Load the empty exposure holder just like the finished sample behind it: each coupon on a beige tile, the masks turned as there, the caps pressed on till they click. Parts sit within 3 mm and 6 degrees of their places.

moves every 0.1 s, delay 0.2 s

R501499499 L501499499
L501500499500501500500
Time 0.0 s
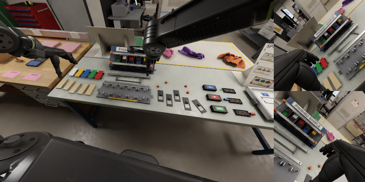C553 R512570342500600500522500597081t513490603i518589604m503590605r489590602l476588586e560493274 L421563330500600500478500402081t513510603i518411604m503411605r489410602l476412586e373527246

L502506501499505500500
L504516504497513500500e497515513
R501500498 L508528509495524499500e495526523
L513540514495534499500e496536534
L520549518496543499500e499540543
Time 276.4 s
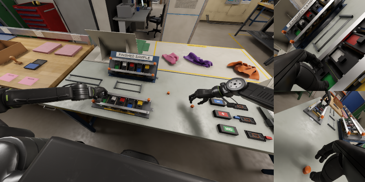C553 R588621322500600500407500538030t512518604i520561606m505561605r492534555l482533550e622550248 L443623332500600501472500404030t512482604i520440605m506439605r491466555l482467550e375551274

L501499501
L501496503
L499488504
L495480503
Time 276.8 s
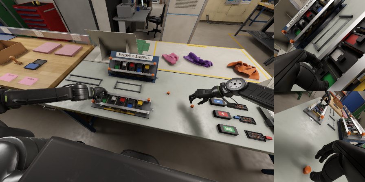C553 R588621322500600500407500538030t512518604i520561606m505561605r492534555l482533550e622550248 L443623332500600500472500404030t512482604i520439605m506439605r491466555l482467550e375551274

L491474500
L488473498
L490480497
L494489498
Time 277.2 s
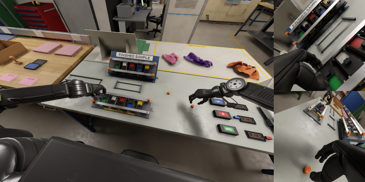C553 R587621322500600500407500538030t512518604i520561606m505561605r492534555l482533550e622550248 L440616333500600500472500404030t512482604i520440605m506439605r491466555l482467550e374551269

hold
hold
hold
hold
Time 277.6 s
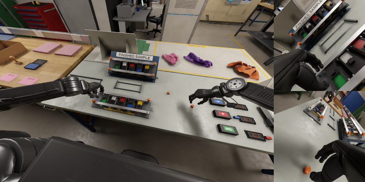C553 R588621322500600500407500538030t512518604i520561606m505561605r492534555l482533550e622550248 L439614333500600500472500404030t512482604i520440605m506439605r491466555l482467550e373551267

L506507493
L511515487
L512519487
L508518491
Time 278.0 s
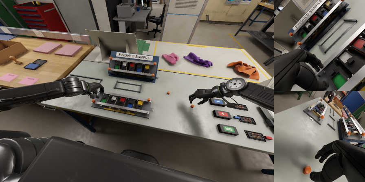C553 R588621322500600500407500538030t512518604i520561606m505561605r492534555l482533550e622550248 L440615331500600501472500404030t512482604i520440605m506439605r491466555l482467550e373551268

L504514496
L501510498
L499506499
L498502499
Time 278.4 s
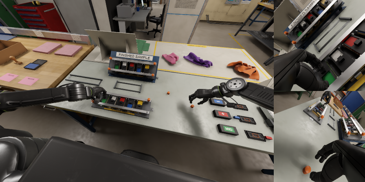C553 R588621322500600500407500538030t512518604i520561606m505561605r492534555l482533550e622550248 L442621329500600500472500404030t512482604i520440605m506439605r491466555l482467550e374551270

L497502499499499500500
L496502499
L496502499
L496502499
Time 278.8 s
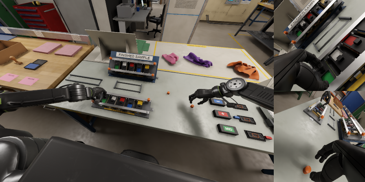C553 R587621322500600500407500538030t512518604i520561606m505561605r492534555l482533550e621550248 L442621330500600500473500404030t512482604i520440605m506439605r491466555l482467550e374551270

hold
Lm499500500
L498498499
L497493500
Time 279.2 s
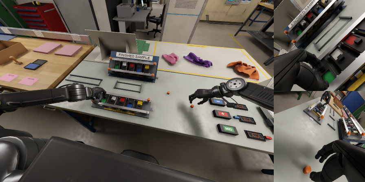C553 R587621322500600500407500538030t512518604i520561606m505561605r492534555l482533550e621550248 L441621330500600500473500404029t512482604i520440605m506440605r491466555l482467550e374551270

L494483506
L491474511
L492477510m501500500
hold
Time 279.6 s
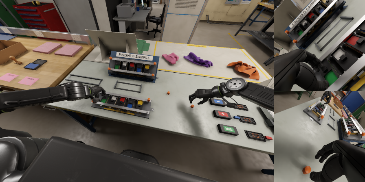C553 R588621322500600500407500538030t512518604i520561606m505561605r492534555l482533550e622549248 L440617331500600500473500404029t512482604i520440605m505440605r491466555l482467550e373551268

L498493502
hold
hold
hold
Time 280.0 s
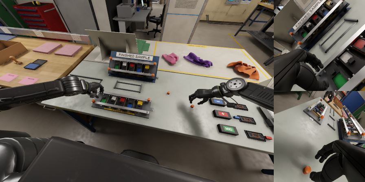C553 R588621322500600500407500538030t512518604i520561606m505561605r492534555l482533550e622550248 L439613333500600500473500404029t512482604i520440605m506440605r491466555l482467550e373551267

L501500499500505500500
L501501499500512500500
L502503500500522500500
L502504500500531500500
L503504500500538500500
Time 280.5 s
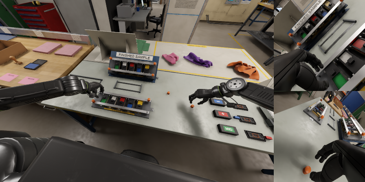C553 R588621322500600500407500538030t512518604i520561606m505561605r492534555l482533550e622550248 L439614333500600499466499406029t512482604i520440605m506440605r491466555l482467550e373551266

L503504501501543499500
L504504501501545499500
L504504502501546499500
L504505501501546499500
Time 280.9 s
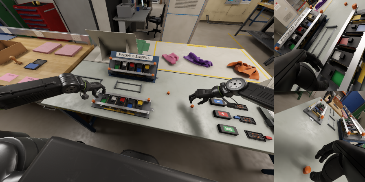C553 R588621322500600500407500538030t512518604i520561606m505561605r492534555l482533550e622550248 L440615333499600499431498427029t512482604i520440605m506440605r491466555l482467550e373551267

L504505501501547499500
L504505501501545499500
L504505500500542499500
L504505500500535499500
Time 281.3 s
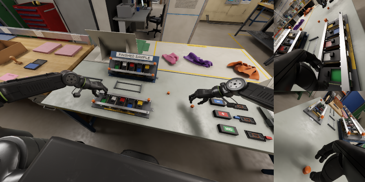C553 R588621322500600500407500538030t512518604i520561606m505561605r492534555l482533550e622549248 L441617333499600500405499470029t512482604i520440605m506440605r491466555l482467550e376550275

L503505500500526499500
L502509499500516499500
L501511499
L500511499
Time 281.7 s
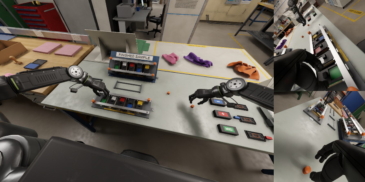C553 R587621322500600500407500538030t512518604i520561606m505561605r492534555l482533550e622549248 L442619334500600500400500506029t512482604i520440605m506440605r491466555l482467550e379550282

L498509499
L497505500
L496503500
L495501500
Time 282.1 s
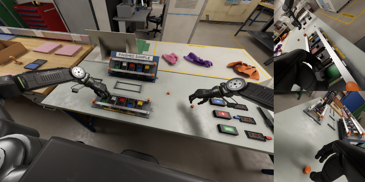C553 R588621322500600500407500538030t512518604i520561606m505561605r492534555l482533550e622549248 L442623334500600500401500511029t512482604i520440605m506440605r491466555l482467550e380551283

L495500500
L496500500
L497500500
L498500499
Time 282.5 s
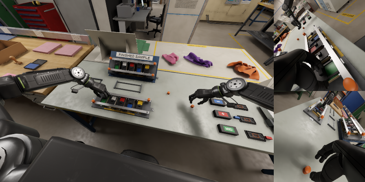C553 R588621322500600500407500538030t512518604i520561606m505561605r492534555l482533550e622549248 L441623334500600500401500511030t512482604i520440605m506439605r491466555l482467550e380551283

hold
L501499498
L504497498m499502500
L505487499500498500500
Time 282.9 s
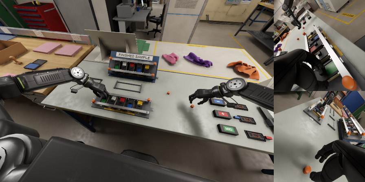C553 R587621322500600500407500538030t512518604i520561606m505561605r492534555l482533550e621549248 L440623334500600500401500510030t512482604i520439605m506438605r491466555l482467550e380551283

L505477501501494500500
L504472505501487500500
L503473507500481500500m500499500
L502481506500483500500
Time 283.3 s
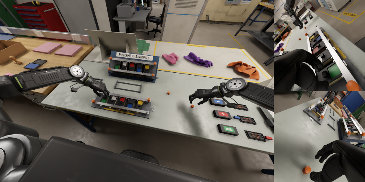C553 R588621322500600500407500538030t512518604i520561606m505561605r492534555l482533550e622549248 L442618335500600500400500505029t512482604i520440605m505440605r491466555l482467550e379550281

hold
hold
L500499500
hold
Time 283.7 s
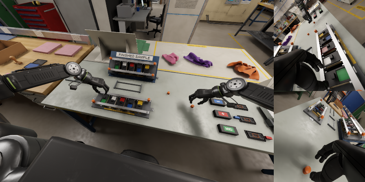C553 R588621322500600500407500538030t512518604i520561606m505561605r492534555l482533550e622549248 L442613337500600500400500490030t512482604i520440605m505439605r491466555l482467550e378549279

hold
R500506498
R500513497
R500519497
R500521498
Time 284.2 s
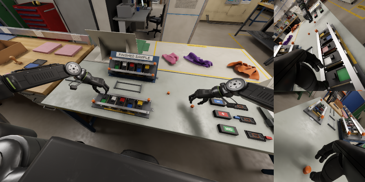C553 R588622322500600500407500538030t512518604i520561606m505561605r492534555l482533550e622550248 L442614337500600500401500490030t512482604i520440605m505439605r491466555l482467550e378549279

R500518498
R500514499
hold
hold
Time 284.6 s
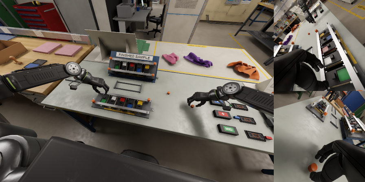C553 R588628321500600500407500538030t512518604i520561606m505561605r492534555l482533550e621553249 L442614337500600500401500490030t512482604i520440605m505439605r491466555l482467550e378549279

hold
R500500499
hold
hold
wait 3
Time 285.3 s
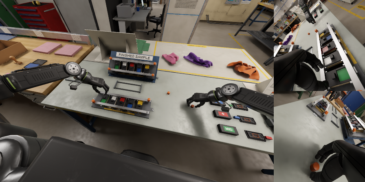C553 R588630321500600500407500538030t512518604i520561606m505561605r492534555l482533550e621553249 L442614337500600500401500490030t512482604i520440605m505439605r491466555l482467550e378549279

R501500499
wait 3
R500499498t501503500i499496500m501498500
Rt501505500i499494500m501495500
Ri500494500m500495500
R499499498t500505500i500494500m500495500
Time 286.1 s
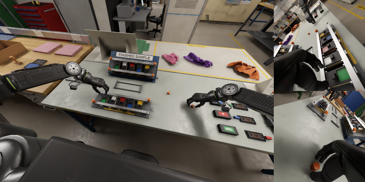C553 R588630321500600500407500538025t513520604i520558606m506559605r492534555l482533550e621554249 L442614337500600500401500490030t512482604i520440605m505439605r491466555l482467550e378549279

Rt500504500i500494500m500495500
Rt500504500i500494500m500495500
Rt500504500i500494500m500495500
Rt500499500i500499500m500495500
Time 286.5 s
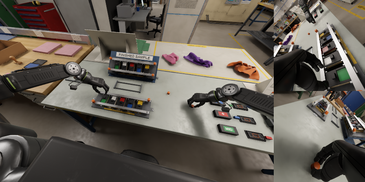C553 R588630321500600500407500538015t513525605i520552606m506553605r492534555l482533550e621553249 L442614337500600500401500490030t512482604i520440605m505439605r491466555l482467550e378549279

Rt500504499i499497499m500499499
R500498499t501510497i499495498m500497498r500500499l500500499
R500492499t501516495i499493497m499496497r500500497l501500498
R497483498t501512496i499494498m499496498
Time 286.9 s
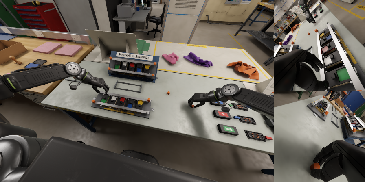C553 R588629321500600500407500538012t513525605i520549606m506551605r492534555l482533550e621553249 L442614337500600500401500490030t512482604i520440605m505439605r491466555l482467550e378549279

R483473496500501500500i499494498l501500498
R466468493500502500500t502511497m500495498r500500498l500500498e502482497 Le500500501
R446471490500504500500r500500498e499480502
R432478487500505500500t502512497i498492498r500500498l500500498e496480510
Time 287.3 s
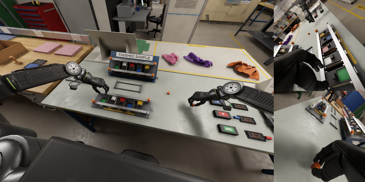C553 R583623320500600500408500538011t512527604i520549606m505551605r492534552l483533547e622550247 L442614337500600500401500490030t512482604i520440605m505439605r491466555l482467550e377549279

R422486485500505501500t502514496i498492497m500494498r500500498e492482519
R418491484500505501500t502515495i498491496m500493497r500500498l500501498e487481528
R417495483499505501500r500500498e483485535
R417497483500505501500i498491497r500501498l500501498e478488541
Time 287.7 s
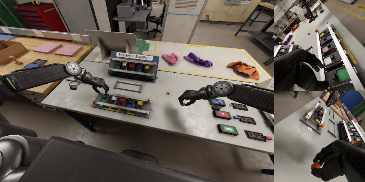C553 R561617317501600500410501544011t513527604i520549606m505551605r492534550l482533545e620544252 L442614337500600500401500490030t512482604i520440605m505439605r491466555l482467550e378549279

R416497483500505501500
R416497483500505502500
R420498484500505502500
R428498485500505502500r500501499l500501499
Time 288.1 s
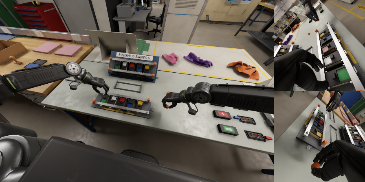C553 R535617312502600500413502548010t513527604i520549606m505550605r492535548l482534543e612541266 L442614337500600500401500490030t512482604i520440605m505439605r491466555l482467550e378549279

R442498488501504502500
R457498491501503501500
R475499495501502501500
hold
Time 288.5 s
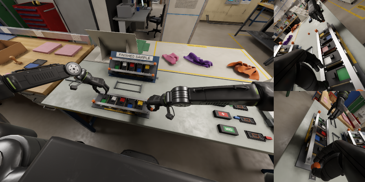C553 R515616308501600499415501552010t513527604i520549606m505550605r492536547l482535542e602545277 L442614337500600500401500490030t512482604i520440605m505439605r491466555l482467550e378549279

R496500498
hold
hold
hold
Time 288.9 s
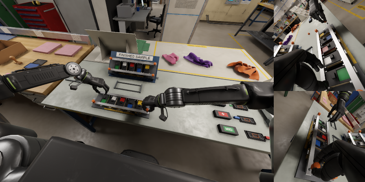C553 R512616307500600500415500553010t513527604i520549606m505550605r492536547l482535542e600547279 L442614337500600500401500490030t512482604i520440605m505439605r491466555l482467550e378549279

hold
hold
hold
R502499499
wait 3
R501504498
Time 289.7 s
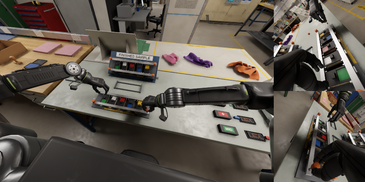C553 R512616307500600500415500553010t513527604i520549606m505550605r492536547l482535542e601547279 L442614337500600500401500490030t512482604i520440605m505439605r491466555l482467550e378549279

R500507497
R500509497
R500509497
R501506498
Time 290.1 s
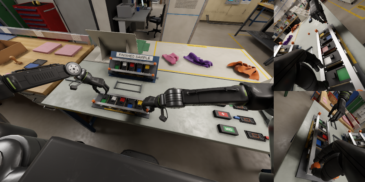C553 R512618307500600500415500553010t513527604i520549606m505550605r492536547l482535542e601548279 L442614337500600500401500490030t512482604i520440605m505439605r491466555l482467550e378549279

hold
hold
hold
R501503499t502517494i498489496
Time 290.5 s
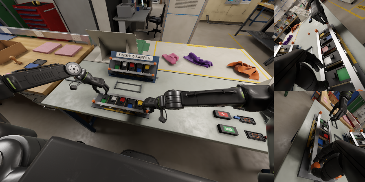C553 R512620307500600500415500553010t513527604i520549606m505550605r492536547l482535542e601550279 L442614337500600500401500490030t512482604i520440605m505439605r491466555l482467550e378549279

R501506499t503522491i498487495m499490496
R501509499t503523491r499501500
R500511499
R500511499
hold
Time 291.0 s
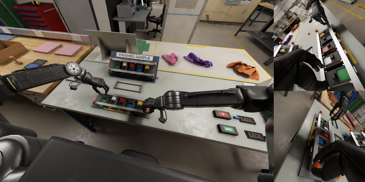C553 R512621307500600500415500553009t513527604i521548605m504550605r491536547l482535542e600551279 L442614337500600500401500490030t512482604i520440605m505439605r491466555l482467550e378550279

R501506499m500490496
R501502499e499498501
R501498499e499495501
R501497499
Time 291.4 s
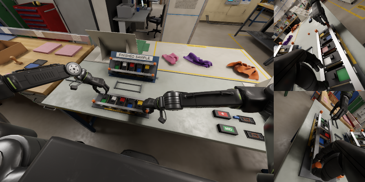C553 R512622307500600500415500553009t512527604i521547605m504549604r491536547l482535542e600551280 L442614337500600500401500490030t512482604i520440605m505439605r491466555l482467550e378550279

R501497499
hold
hold
hold
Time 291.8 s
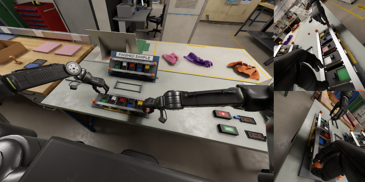C553 R512621307500600500415500553009t512527604i521547605m504550605r491536547l482535542e600550279 L442613337500600500401500490030t512482604i520440605m505439605r491466555l482467550e378549279

Rt501512496i498494498m500495498 L510499499500499500500
R501499499t500499500i500499500m500499500 L521500501500498500500
Ri500501500m500501500e500499501 L538501503500497500500e514494525
R501500499t500499500i500501500m500502500 L554502505500496500500
Rt500499500i500502500m500502500 L569502506500495500500
